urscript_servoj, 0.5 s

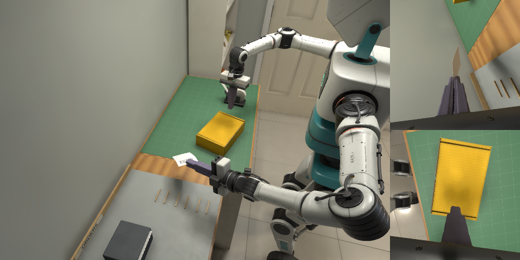R joints 91 15 -93 82 92 -85 -18, 494 -23 162, 0 5 -100, 100 -9 0, 0. L joints 70 95 -113 118 -73 -29 52, 494 402 169, 95 -20 -24, -21 18 -96, 0. Torso joints 382. Base. Camera 215 923 851, 34 -67 -66, -89 -46 1
servoj([1.5877, 0.2660, -1.6145, 1.4232, 1.6117, -1.4851, -0.3226]) # right
rq_move(255) # right
servoj([1.2255, 1.6606, -1.9735, 2.0560, -1.2715, -0.5034, 0.8993]) # left
rq_move(255) # left
set_torso([0.382])
set_base([0.000, 0.000, 0.0000])

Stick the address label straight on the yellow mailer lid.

servoj([1.5850, 0.2275, -1.6209, 1.3838, 1.6058, -1.4935, -0.3320]) # right
servoj([1.1975, 1.5536, -1.9101, 1.9867, -1.9508, -0.3999, 1.4591]) # left
